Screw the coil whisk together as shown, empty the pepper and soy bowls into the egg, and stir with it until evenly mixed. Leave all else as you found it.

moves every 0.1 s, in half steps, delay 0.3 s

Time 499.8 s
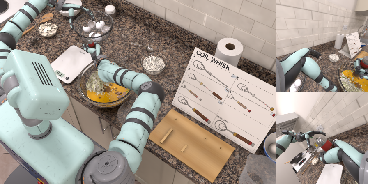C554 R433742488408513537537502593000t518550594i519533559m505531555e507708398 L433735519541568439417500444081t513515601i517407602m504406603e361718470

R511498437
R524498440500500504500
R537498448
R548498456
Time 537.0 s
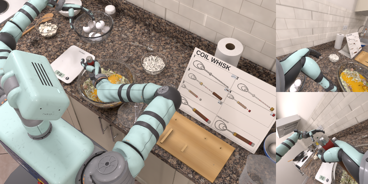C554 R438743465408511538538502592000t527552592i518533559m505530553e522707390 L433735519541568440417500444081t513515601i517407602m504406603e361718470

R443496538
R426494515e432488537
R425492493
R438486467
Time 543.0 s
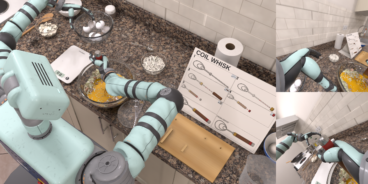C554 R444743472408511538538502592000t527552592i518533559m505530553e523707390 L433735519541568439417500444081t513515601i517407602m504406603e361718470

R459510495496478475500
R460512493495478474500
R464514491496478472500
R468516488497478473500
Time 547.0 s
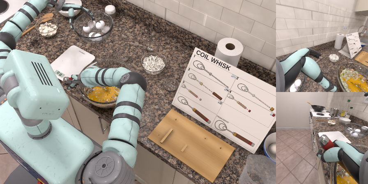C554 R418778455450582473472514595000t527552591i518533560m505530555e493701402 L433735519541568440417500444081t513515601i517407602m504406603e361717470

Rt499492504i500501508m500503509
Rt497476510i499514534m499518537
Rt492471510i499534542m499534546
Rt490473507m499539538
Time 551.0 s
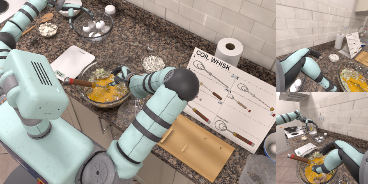C554 R471739441427567513518500598045t513511604i517568605m504568605e526658369 L433735519541568439417500444081t513515601i517407602m504406603e361717470

hold
hold
hold
hold
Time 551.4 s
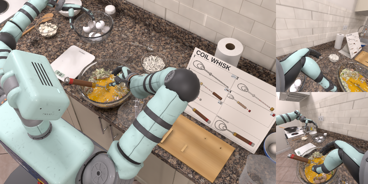C554 R471739440427567513518500598045t513511604i517568605m504568605e526658369 L433735519541568440417500444081t513515601i517407602m504406603e361717470

hold
hold
hold
hold
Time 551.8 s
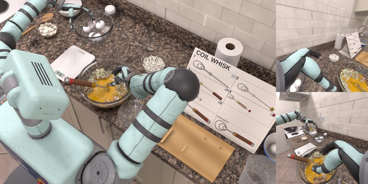C554 R471739440427567513518500598045t513511604i517568605m504568605e526658369 L433735519541568439417500444081t513515601i517407602m504406603e361717470

hold
hold
hold
hold
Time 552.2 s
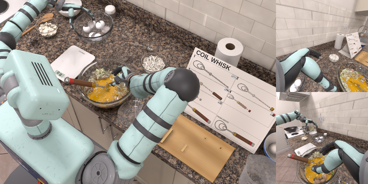C554 R471739440427567513518500598045t513511604i517568605m504568605e526658369 L433735519541568439417500444081t513515601i517407602m504406603e361717470

hold
hold
hold
hold
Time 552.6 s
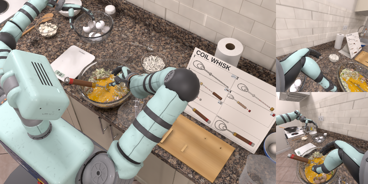C554 R471739440427567513518500598045t513511604i517568605m504568605e526658369 L433735519541568439417500444081t513515601i517407602m504406603e361717470

hold
hold
hold
hold
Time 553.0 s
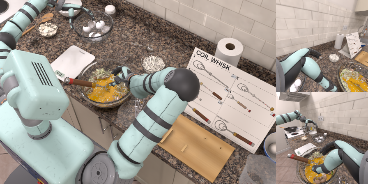C554 R471739440427567513518500598045t513511604i517568605m504568605e526658369 L433735519541568439417500444081t513515601i517407602m504406603e361717470

hold
hold
hold
hold
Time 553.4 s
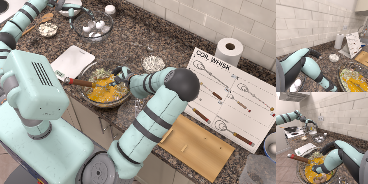C554 R471739440427567513518500598045t513511604i517568605m504568605e526658369 L433735519541568439417500444081t513515601i517407602m504406603e361717470

hold
hold
hold
hold
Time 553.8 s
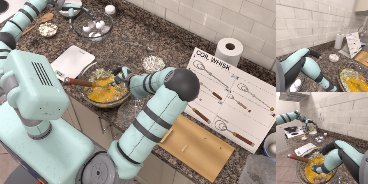C554 R471739440427567513518500598045t513511604i517568605m504568605e526658369 L433735519541568439417500444081t513515601i517407602m504406603e361717470

hold
hold
hold
hold
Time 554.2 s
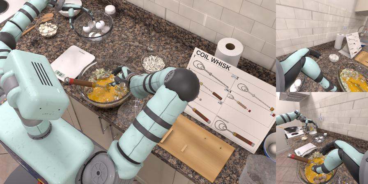C554 R471739440427567513518500598045t513511604i517568605m504568605e526658369 L433735519541568439417500444081t513515601i517407602m504406603e361717470

hold
hold
hold
hold
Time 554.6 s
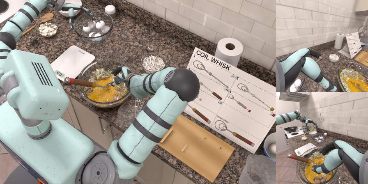C554 R471739440427567513518500598045t513511604i517568605m504568605e526658369 L433735519541568439417500444081t513515601i517407602m504406603e361717470

hold
hold
hold
hold
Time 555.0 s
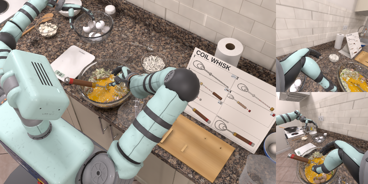C554 R471739440427567513518500598045t513511604i517568605m504568605e526658369 L433735519541568439417500444081t513515601i517407602m504406603e361717470

hold
hold
hold
hold
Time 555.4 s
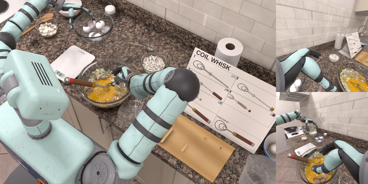C554 R471739440427567513518500598045t513511604i517568605m504568605e526658369 L433735519541568439417500444081t513515601i517407602m504406603e361717470

hold
hold
hold
hold
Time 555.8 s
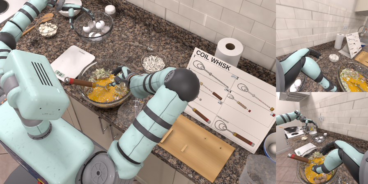C554 R471739440427567513518500598045t513511604i517568605m504568605e526658369 L433735519541568439417500444081t513515601i517407602m504406603e361717470

hold
hold
hold
hold
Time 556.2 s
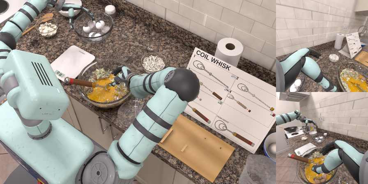C554 R471739440427567513518500598045t513511604i517568605m504568605e526658369 L433735519541568439417500444081t513515601i517407602m504406603e361717470

hold
hold
hold
hold
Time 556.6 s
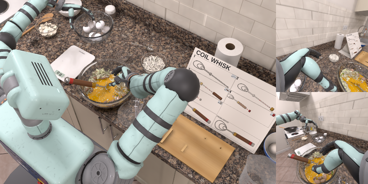C554 R471739440427567513518500598045t513511604i517568605m504568605e526658369 L433735519541568439417500444081t513515601i517407602m504406603e361717470

hold
hold
hold
hold
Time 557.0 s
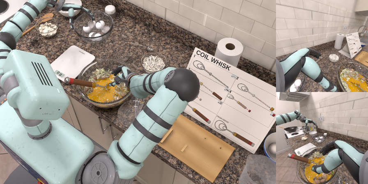C554 R471739440427567513518500598045t513511604i517568605m504568605e526658369 L433735519541568439417500444081t513515601i517407602m504406603e361717470

hold
hold
hold
hold
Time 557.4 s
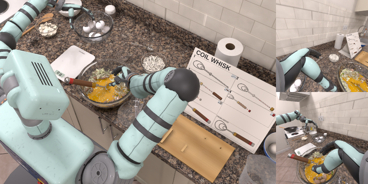C554 R471739440427567513518500598045t513511604i517568605m504568605e526658369 L433735519541568439417500444081t513515601i517407602m504406603e361717470

done
